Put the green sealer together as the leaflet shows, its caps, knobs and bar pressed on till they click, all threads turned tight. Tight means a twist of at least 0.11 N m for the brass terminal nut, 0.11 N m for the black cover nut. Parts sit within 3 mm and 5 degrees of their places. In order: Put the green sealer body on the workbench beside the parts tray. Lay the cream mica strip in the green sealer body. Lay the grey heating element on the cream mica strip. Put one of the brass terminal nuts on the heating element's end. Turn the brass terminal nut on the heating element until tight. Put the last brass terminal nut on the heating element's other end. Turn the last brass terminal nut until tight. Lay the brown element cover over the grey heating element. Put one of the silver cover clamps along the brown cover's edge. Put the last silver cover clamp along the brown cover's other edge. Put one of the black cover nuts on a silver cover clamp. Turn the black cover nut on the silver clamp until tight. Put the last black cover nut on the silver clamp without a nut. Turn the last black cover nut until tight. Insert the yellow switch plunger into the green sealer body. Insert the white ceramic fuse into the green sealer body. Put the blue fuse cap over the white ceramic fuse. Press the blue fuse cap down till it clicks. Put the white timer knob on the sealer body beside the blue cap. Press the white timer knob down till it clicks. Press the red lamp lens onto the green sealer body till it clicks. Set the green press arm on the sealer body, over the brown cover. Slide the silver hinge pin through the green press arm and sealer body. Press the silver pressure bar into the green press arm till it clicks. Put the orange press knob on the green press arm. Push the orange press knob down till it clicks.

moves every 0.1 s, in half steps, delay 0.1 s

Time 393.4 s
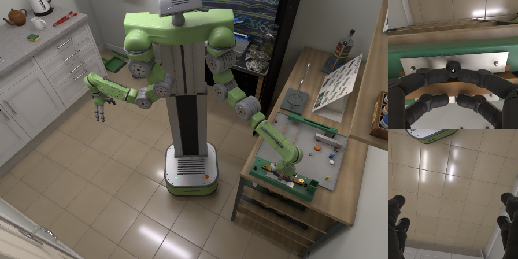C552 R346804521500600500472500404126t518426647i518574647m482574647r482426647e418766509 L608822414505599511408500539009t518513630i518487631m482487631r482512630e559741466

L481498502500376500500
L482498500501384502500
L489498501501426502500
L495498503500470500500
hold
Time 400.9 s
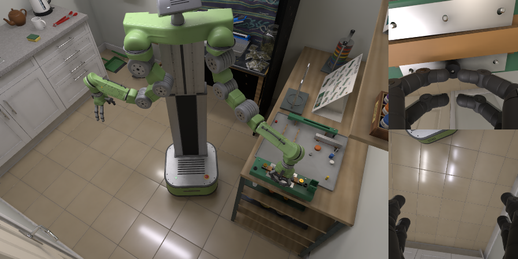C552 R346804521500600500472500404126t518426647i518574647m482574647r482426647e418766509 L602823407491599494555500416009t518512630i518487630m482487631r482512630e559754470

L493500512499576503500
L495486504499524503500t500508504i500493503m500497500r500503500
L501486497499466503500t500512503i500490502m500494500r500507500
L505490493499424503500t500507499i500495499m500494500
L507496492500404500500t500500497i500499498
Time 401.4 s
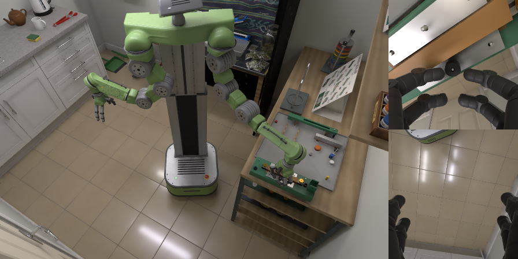C552 R346804520500600500472500404126t518426647i518574647m482574647r482426647e418766509 L602821406490599493559500419028t518523634i518479633m482483631r482517630e559753470

L510496493500400500500t500496497i500502498
L511498495500398500500
L513500496500404500500i500501499
L508500498500440500500
L503498501500476500500
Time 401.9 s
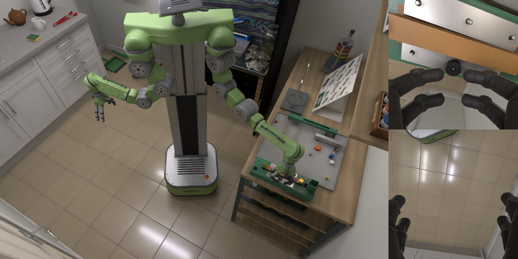C552 R346804520500600500472500404126t518426647i518574647m482574647r482426647e418766509 L605821404498599488599500487022t518519631i518481631m482481631r482519630e558752471

hold
hold
L499502503504502498500
L500508500510500497500t500501500i500499500m500499500r500501500
L500512500514500498500
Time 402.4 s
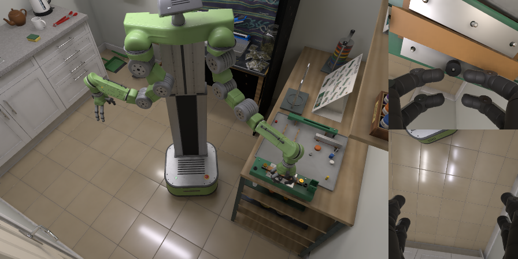C552 R346804521500600500472500404126t518426647i518574647m482574647r482426647e418766509 L605822405499600491599500487022t518519631i518481631m482481631r482519630e558752470

L500514500517500498500
L499510503
L499506503506500499500
hold
hold
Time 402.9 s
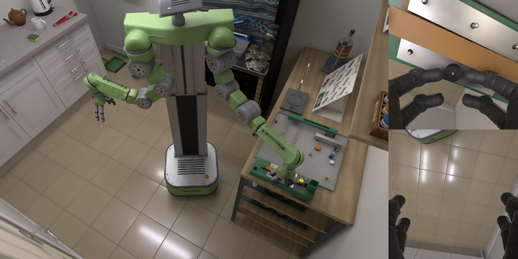C552 R346804520500600500472500404126t518426647i518574647m482574647r482426647e418766509 L605824405500600500599500488024t518520631i518480631m482480631r482520631e559750465

hold
hold
L496504502500520500500i500499500m500499500
L495508503500536500500
L495506503500528500500
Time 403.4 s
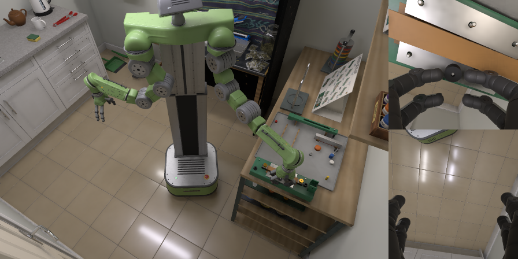C552 R346804521500600500472500404126t518426647i518574647m482574647r482426647e418766509 L605825405500600501596500472025t518520631i518479631m482480631r482520631e559751465

L497502504t500497500i500503500m500503500r500497500
L499498503498502501500t500495500i500505500m500505500r500495500
Li500505500m500505500
Lt500501500i500502500m500505500r500495500
Li500500499m500505500r500495500
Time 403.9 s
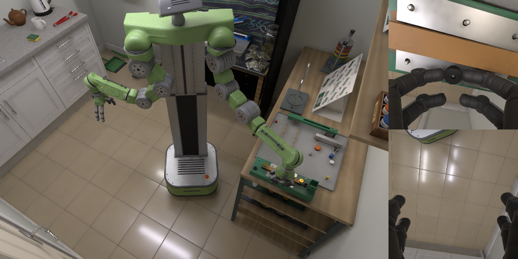C552 R346804521500600500472500404126t518426647i518574647m482574647r482426647e418766509 L605826405499600500595500470019t518517631i518482631m482484631r482515631e559751466

Lm500505500r500495500
Lm500505500r500495500
Lm500505500r500495500
Lm500505500r500495500
Lm500505500r500495500
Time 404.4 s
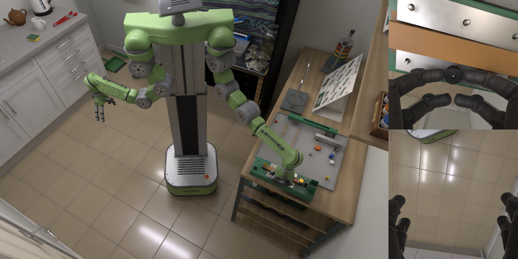C552 R346804521500600500472500404126t518426647i518574647m482574647r482426647e418766509 L605826405499600500596500470021t518519631i518481631m482492631r482508631e559751466

Lt500493497i500509496m500508495r500493495
Lt500481489i500525484m500522481r500478482
Lt501473480i500536469m500532465r500468466
Lt501473478i500537465m500533463r500467464
Lt501472477i500539464m500535463r500466464
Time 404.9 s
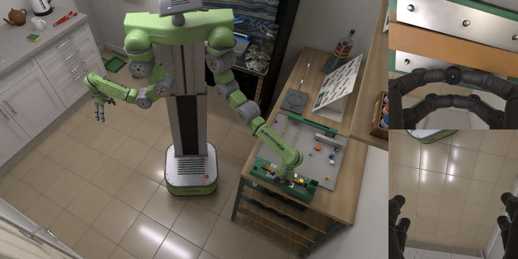C552 R346804521500600500472500404126t518426647i518574647m482574647r482426647e418766509 L605826405499600500596500471016t517515630i518483630m482495629r482505628e559751466

Lt502472476i500540463r500465464
Lt501472476i500540462
L496500502500506500500m500535462
L496500502500510500500
L496500502500510500500
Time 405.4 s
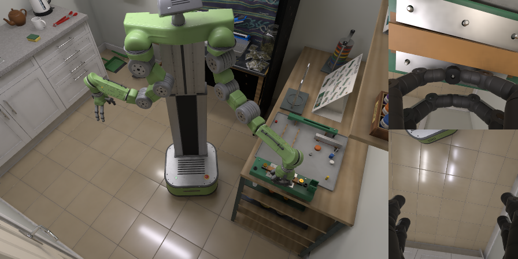C552 R346804521500600500472500404126t518426647i518574647m482574647r482426647e418766509 L605825405500600500594500466015t518515631i518483631m482495630r482505629e559751466

hold
hold
L495500503500520500500
L493500503500538500500
L493500503500530500500
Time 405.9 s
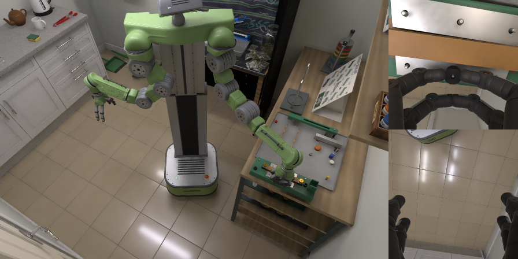C552 R346804521500600500472500404126t518426647i518574647m482574647r482426647e418766509 L604825405500600500589500454015t518515631i518483631m482495630r482505629e558752466

hold
hold
L495500503500522500500
L494500505499538498500
L494500505499530498500
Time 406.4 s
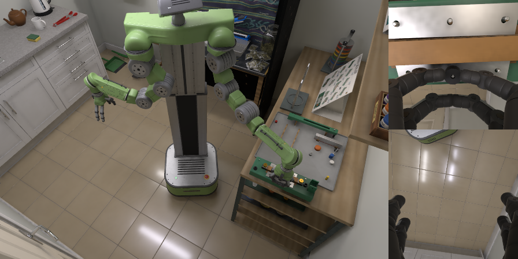C552 R346804521500600500472500404126t518426647i518574647m482574647r482426647e418766509 L603825406500600499579500438015t518515631i518483631m482495630r482505629e557753467

L496500502500514500500
hold
hold
Lt500477482i500534473m500530472r500471473
Lt500491495i500514493m500513492r500487492
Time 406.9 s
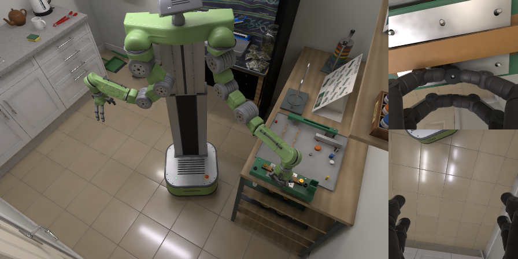C552 R346804521500600500472500404126t518426647i518574647m482574647r482426647e418766509 L603825406500600500575500434015t519514631i518483631m482495630r482505629e557753467

Lt500501500i500501500m500501500r500499500
Lt499502500i500499500m500499500r500501500
Lt500502500i500498500m500499500r500501500
Lt500502499i500498500m500499499r500501499
Lt500504499i500495499m500494499r500506499
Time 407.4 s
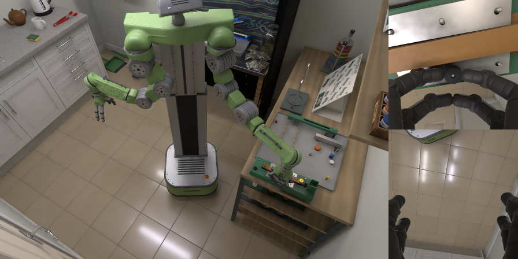C552 R346804521500600500472500404126t518426647i518574647m482574647r482426647e418766509 L603826406500600500575500434021t518518631i518481631m482493631r482507630e557753467

L499498503t500507499i500491499m500487500r500513500
Lt500504500i500494500
Lt500500501i500498500
Lt500498500i500503500
Lt500498500i500504500r500502500
